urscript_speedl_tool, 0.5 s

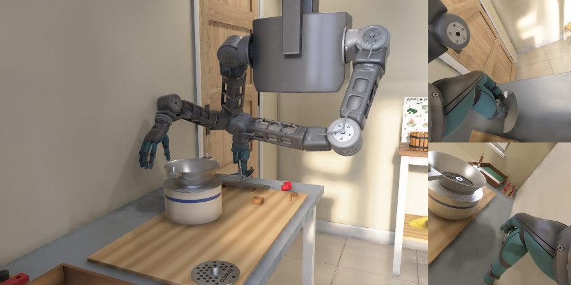R -204 319 1289, 0 100 0, -45 0 -89, 96, tips 15 -12 123, 21 106 124, 4 106 125, -13 107 122. L 106 395 1414, 0 100 -1, 6 -1 -100, 10, tips 15 -35 124, 24 -55 125, 6 -66 125, -10 -40 61. Base. Camera 449, 0 19 98, 100 2 0

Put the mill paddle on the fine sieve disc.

speedl(in_tool([0.000, 0.000, 0.000, 0.00, 0.00, 0.00]), a=5) # right
rq_move(0) # right
set_thumb([0.000, 0.000, 0.000]) # right
set_index([0.000, 0.000, 0.000]) # right
set_middle([0.000, 0.000, 0.000]) # right
set_ring([0.000, 0.000, 0.000]) # right
speedl(in_tool([-0.061, 0.099, -0.188, 0.01, 0.01, -0.25]), a=5) # left
rq_move(255) # left
set_thumb([-0.001, -0.008, -0.002]) # left
set_index([-0.001, 0.005, -0.002]) # left
set_middle([0.000, 0.005, -0.001]) # left
set_ring([0.000, -0.003, -0.007]) # left
set_base([0.000, 0.000, 0.000])
